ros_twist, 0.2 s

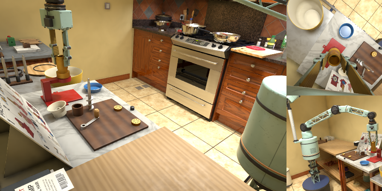R -929 -489 994, 0 0 -100, 89 45 0, 51. Base. Camera 64 -814 1299, -66 61 -44, 65 76 7

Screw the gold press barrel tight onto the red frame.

twist: {linear: {x: -0.002, y: 0.001, z: 0.000}, angular: {x: 0.03, y: -0.01, z: -0.57}}
gripper: {position: 0.038}
cmd_vel: {linear: {x: 0.000, y: 0.000}, angular: {z: 0.00}}
